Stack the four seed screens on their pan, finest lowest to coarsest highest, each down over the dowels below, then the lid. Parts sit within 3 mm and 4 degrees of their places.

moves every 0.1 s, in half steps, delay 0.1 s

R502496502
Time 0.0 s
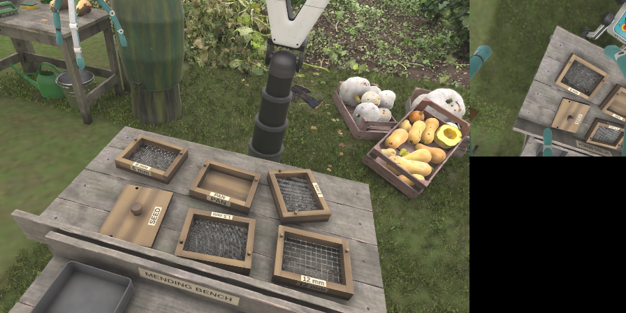C542 R413586439500600500594500465175t500404700i583548700m417548700e417526530

B500501505
B500503519
B500505537
R508498497 B500508552
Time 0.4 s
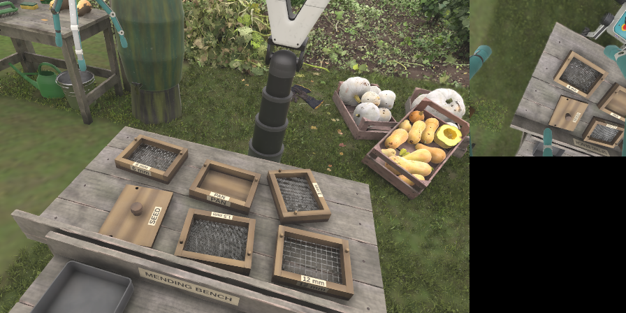C542 R416586434500600500595500469175t500404700i583548700m417548700e417526527

B499509561
B499510564
B500509561
B500507550
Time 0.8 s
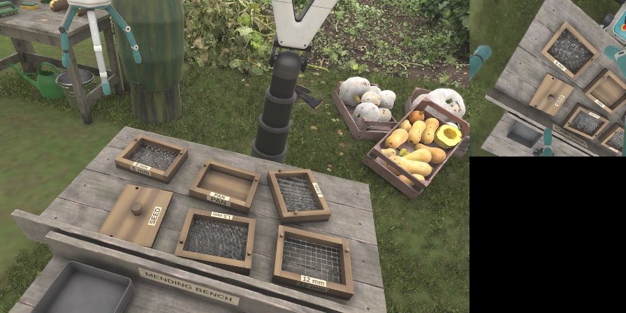C542 R438586405500600500599500488175t500404700i583548700m417548700e420526494

B500504534
B500502516
hold
hold
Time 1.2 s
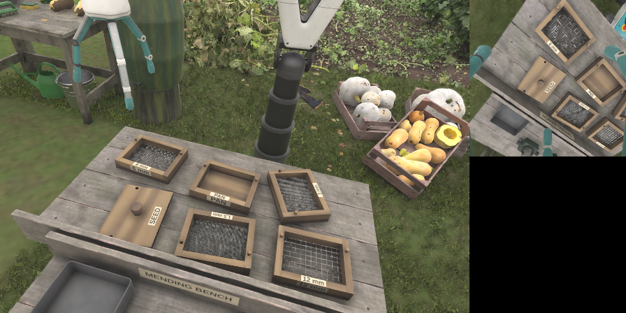C542 R446586397500600500600500495175t500404700i583548700m417548700e422526485

hold
hold
hold
R512502498500510500500
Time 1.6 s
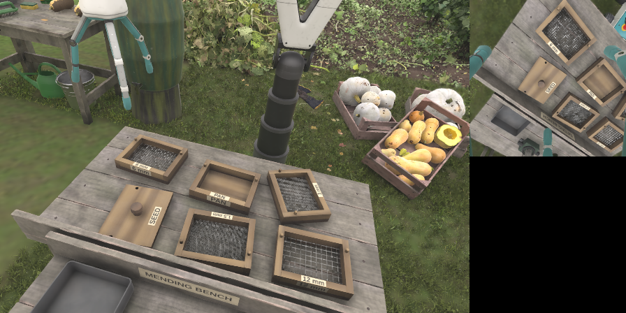C542 R445586397500600500600500494175t500404700i583548700m417548700e422526485

R519510491500522500500
R535520478500542500500
R549526466500562500500
R566534455500584500500
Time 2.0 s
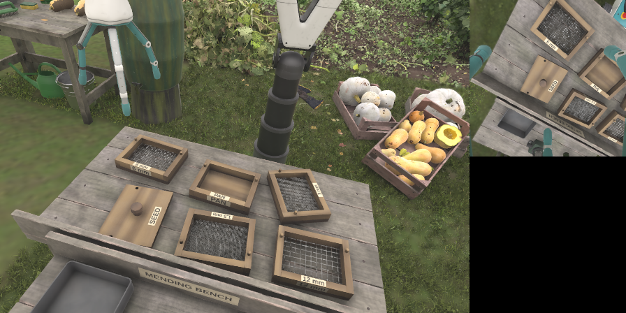C542 R450589394500600500596500473175t500404700i583548700m417548700e423526481

R575538450500596500500
R581542447500604500500e521494430
R580544445498606500500e525496427
R580548445498608500500e527496429
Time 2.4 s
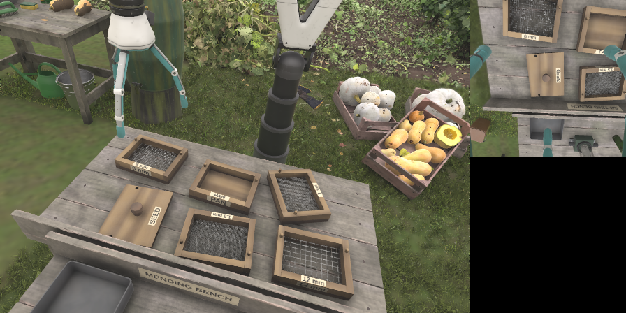C542 R463597384500600501563500422175t500404700i583548700m417548700e427525468

R580550445498606500500
R580552445500606500500
R581554447500606500500
R580556445498608500500
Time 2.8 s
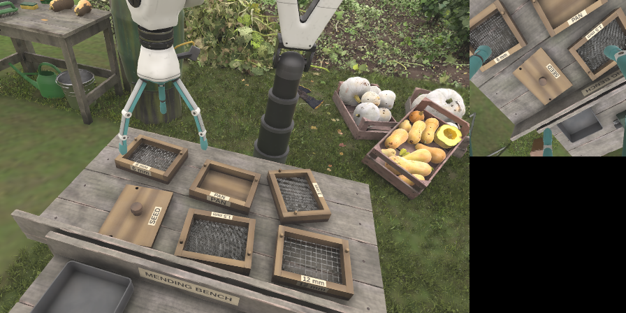C542 R477606374500600501503501400175t500404700i583548700m417548700e433526453

R578556445498608500500e545514428
R581556447498608500500e549518427
R580558445498606500500e554518429
R580560445498606500500
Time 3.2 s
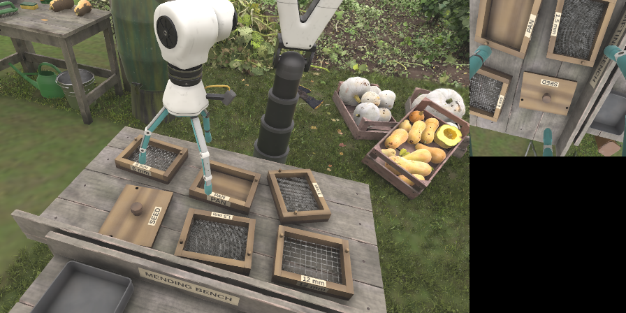C542 R490617363500600501441501419175t500404700i583548700m417548700e442529440

R580560445498606500500
R580558445498608500500
R579560447498604500500e569534438
R569562453498594500500e568534445
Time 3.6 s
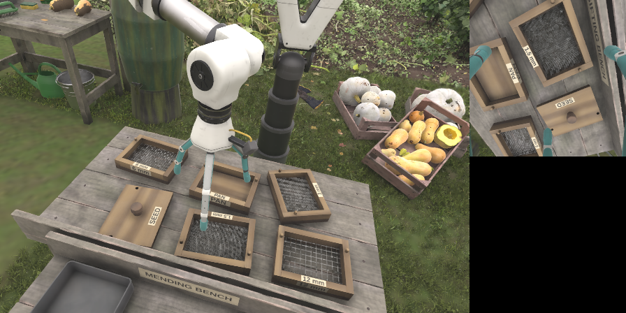C542 R502627354500600501407500464175t500404700i583548700m417548700e451533430

R559562460498580500500e560534456
R544560473498558500500
R530562483498538498500
R515560492498520498500
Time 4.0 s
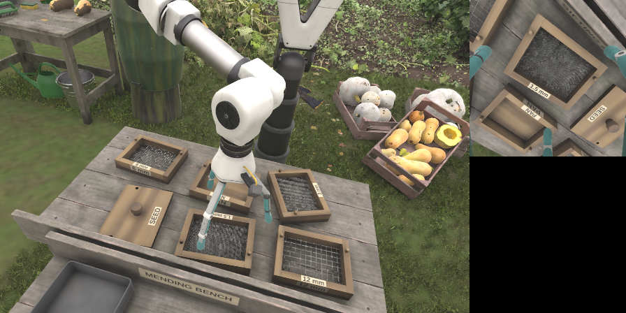C542 R513640347500600501401500511175t500404700i583548700m417548700e464540420

R506558499
R502538502
R503518504
hold
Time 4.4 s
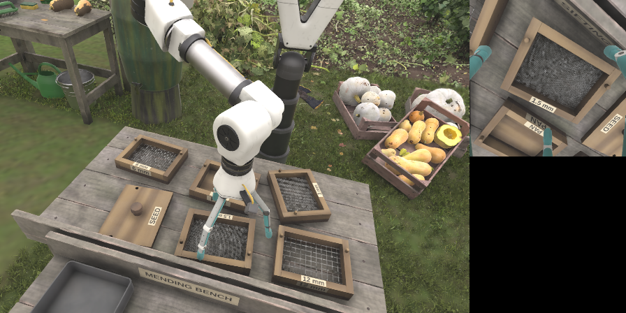C542 R513648346501600500401501515175t500404700i583548700m417548700e466545420

hold
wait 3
R502496502
R503494504
hold
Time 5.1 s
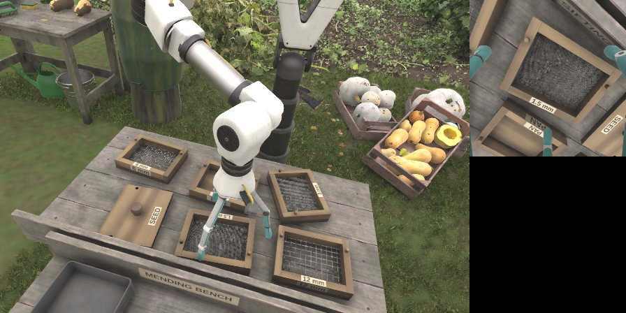C542 R513648346501600500401501514175t500404700i583548700m417548700e466545420

hold
hold
R500516500500500502500
R498536498
R498556500e519526493
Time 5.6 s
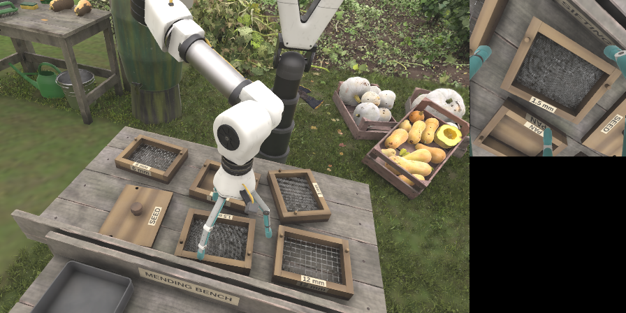C542 R513649346500600500401500514175t500404700i583548700m417548700e466546420

R500560500t500503500i498499500m502499500
R500552502t500505500i496498500m504498500
R502538502498500500500i496498500m504498500
R500520502t500505501i493496502m507496502
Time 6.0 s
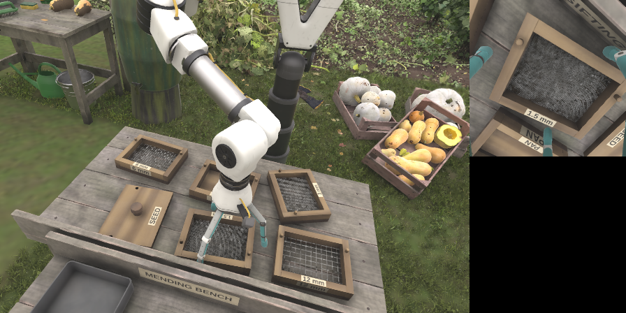C542 R513659346500600501401500514172t500408700i580546700m420546700e469551419

Rt500501500i499500500m501500500
hold
Rt500501500i501500499m499500499
Rt500507499i495497499m505497499
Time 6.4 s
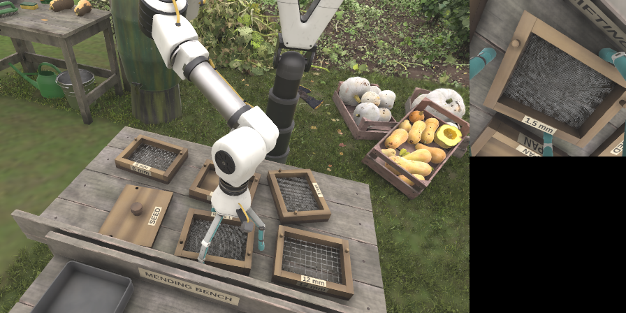C542 R513661346500600500401500514167t500410700i578545700m422545700e469551419

Rt500511500i491494500m509494500
Rt500511500i491495500m510495500
Rt500501500i497499501m503499501
Rt500504501i489496503m511496503
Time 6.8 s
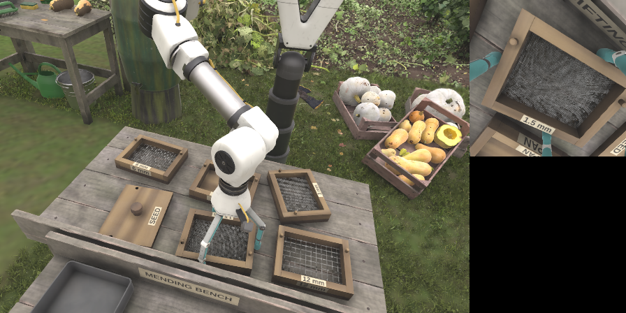C542 R513661346500600500401500514153t500422700i575541699m426541699e469551419

Rt500511502i478490504m521490504
Rt500519502i470485504m530485504
Rt500516502
Ri470486504
R502494502m530486504
R502486502
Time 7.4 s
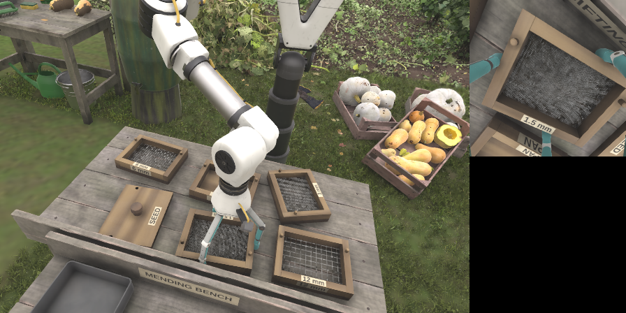C542 R513661346500600500401500514149t500425701i574540700m426540700e469551419

R502472502
R502450502
R503432504
R503420504e482460503
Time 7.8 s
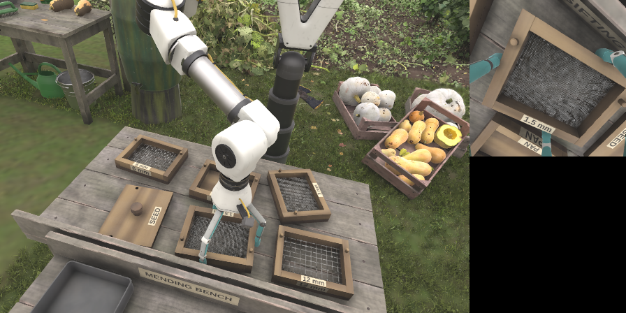C542 R513655346500600500401500514149t500425701i574540700m427540700e467548420

R502422502e488460500
R500446502
R502472502i470487504m530487504
hold
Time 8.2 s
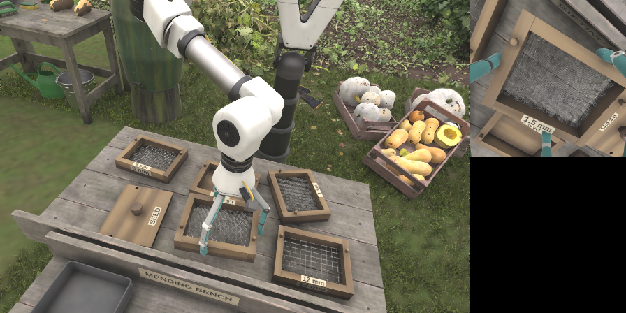C542 R513645346500600500401500514149t500425701i574540700m427540700e465543420

hold
R503476508500490502500
R502458514500480502500
R500450526500460500500
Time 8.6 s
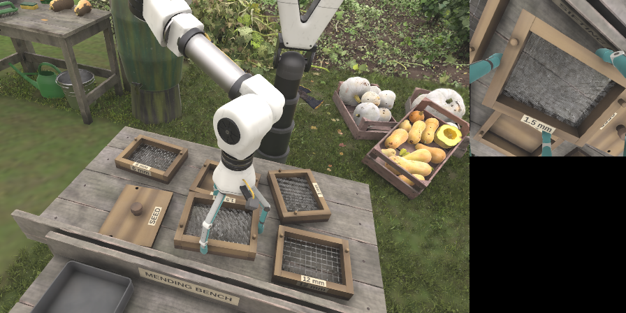C542 R513642347499600500400499509149t500425701i574540700m427540700e464541420

R498458537500442500500i469488504m531488504
R495468547500424500500e462480526
R496478553500412500500e465482524
R495488557500404500500e462486528
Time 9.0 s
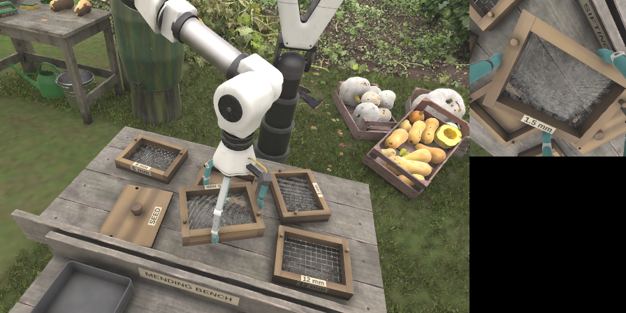C542 R512636354500600500405500468149t500425701i574541700m427541700e458537425

R495492557500402502500e466492528
R495498557500402502500e468496527
R497502557500402502500e470498527
R495508559502402500500e467500532
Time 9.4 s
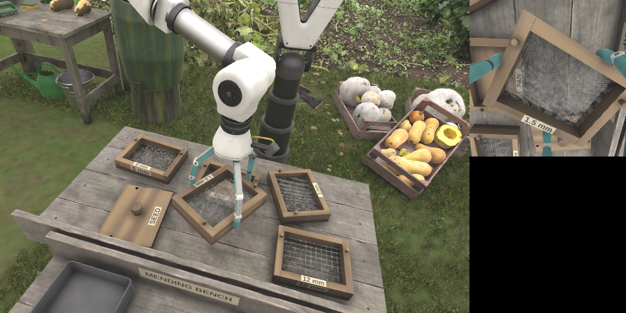C542 R511636364499600499440499420149t500426701i574541700m427541700e452536430

R495510559502402500500e470502529
R495512557502402500500e474500526
R497516557500402500500e472500529
R497516557500402500500e476500526
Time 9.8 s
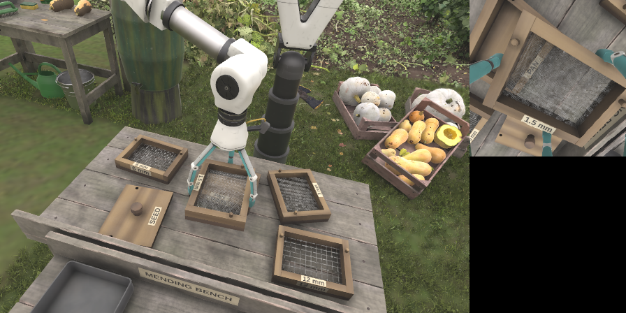C542 R510639374500600499497500400149t500426701i574541700m427541700e447536434

R495516557500404500500i468488504m532488504e472504531
R495514557500404500500e476504528
R495516557500402500500e474502530
R497516559500402500500e474498530
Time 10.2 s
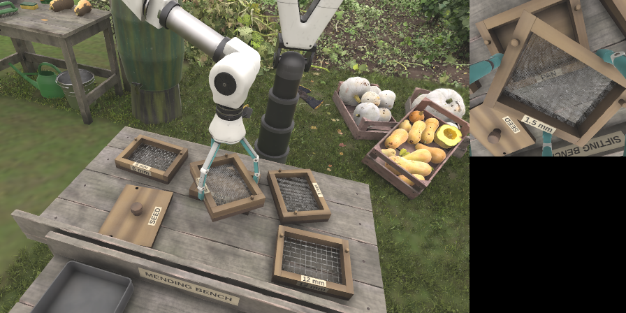C542 R508642384500600499554499416149t500426701i574541700m427541700e443536439

R497516557500404500500e478500528
R498514551500414500500e480498525
R497512543500428500500
R499510531500448500500
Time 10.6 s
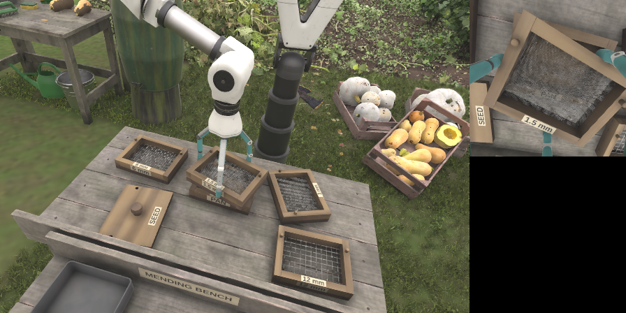C542 R508645392501600499587499451149t500426701i574541700m427541700e440536443

R499508522500466500500
R502504512500482500500
Rt500512502i468489504m532489504
hold
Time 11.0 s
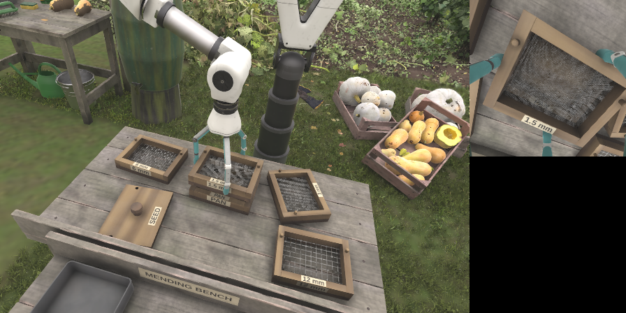C542 R507647395501600500595499470149t500426701i574541700m427541700e439537444

R502496502
R502496502500500500500
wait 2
R502500502
R504504501500500502500
R504510501
